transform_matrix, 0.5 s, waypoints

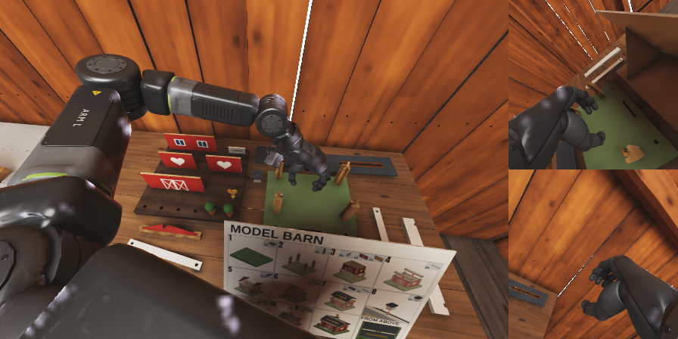R 409 -371 1291, 49 9 -86, 85 15 50, 40, tips 15 20 124, 21 74 125, 4 74 125, -12 75 122, -27 77 109. L 395 14 981, -3 -2 -100, -19 98 -1, 43, tips 15 -18 124, 24 -76 125, 6 -75 125, -10 -40 66, -21 -39 59. Base. Head 22 51. Camera 67 27 1427, 57 24 -79, 38 -93 -1
right matrix: -0.176 0.851 0.495 0.409 0.984 0.150 0.091 -0.371 0.003 0.503 -0.864 1.291; gripper: 0.040; thumb: 0.015 0.020 0.124; index: 0.021 0.074 0.125; middle: 0.004 0.074 0.125; ring: -0.012 0.075 0.122; little: -0.027 0.077 0.109
left matrix: -0.982 -0.186 -0.031 0.395 -0.186 0.982 -0.017 0.014 0.033 -0.011 -0.999 0.981; gripper: 0.043; thumb: 0.015 -0.018 0.124; index: 0.024 -0.076 0.125; middle: 0.006 -0.075 0.125; ring: -0.010 -0.040 0.066; little: -0.021 -0.039 0.059
base: 0.000 0.000 0.000
head: 0.388 0.895

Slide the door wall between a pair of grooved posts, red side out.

right matrix: -0.175 0.852 0.494 0.409 0.984 0.151 0.090 -0.371 0.002 0.502 -0.865 1.290; index: 0.021 0.073 0.125; middle: 0.004 0.075 0.125
left matrix: -0.910 0.414 -0.021 0.360 0.414 0.910 0.004 0.191 0.021 -0.005 -1.000 0.971; thumb: 0.014 -0.018 0.124; index: 0.024 -0.075 0.125; middle: 0.006 -0.076 0.125; little: -0.021 -0.040 0.059
head: 0.387 0.893
